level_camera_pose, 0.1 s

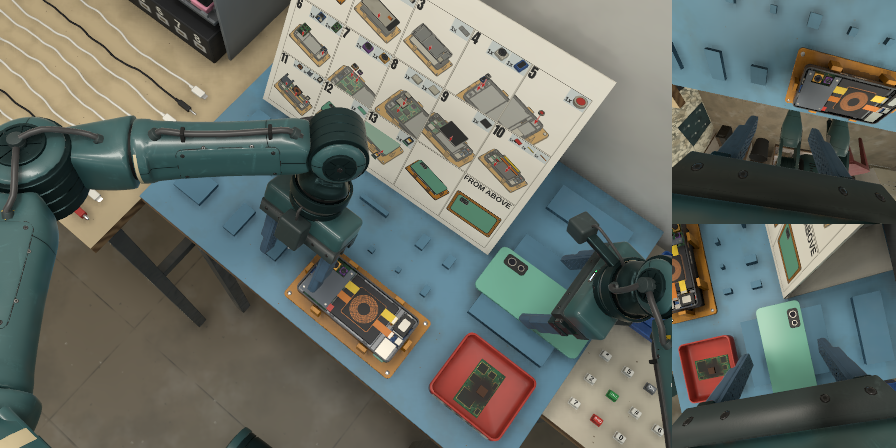R 285 791 197, -26 94 22, 63 -1 78, 90. L -51 766 229, -27 90 -33, 77 0 -64, 70. Base. Camera 861, 1 94 34, 100 -1 0
R571698299474594522563499578090 L487692307473590467577500436070 B500500500

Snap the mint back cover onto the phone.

R571704299475594521563500578090 L477688313475592469577500436070
